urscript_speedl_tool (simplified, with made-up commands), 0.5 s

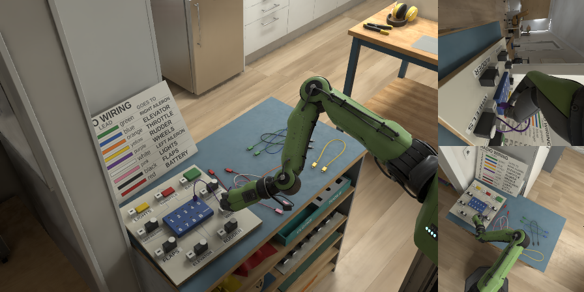R -23 985 860, -56 61 56, -76 -12 -63, 1, tips 15 35 124, 16 57 125, 7 45 63, -11 43 55. Base. Camera 1941, -3 66 75, 100 4 0

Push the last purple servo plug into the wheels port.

speedl(in_tool([-0.006, 0.001, 0.011, 0.02, 0.00, 0.01]), a=5)
rq_move(255)
set_thumb([0.000, -0.010, 0.004])
set_index([-0.002, 0.010, 0.006])
set_middle([0.000, 0.000, 0.000])
set_ring([0.000, 0.000, 0.000])
set_base([0.000, 0.000, 0.000])
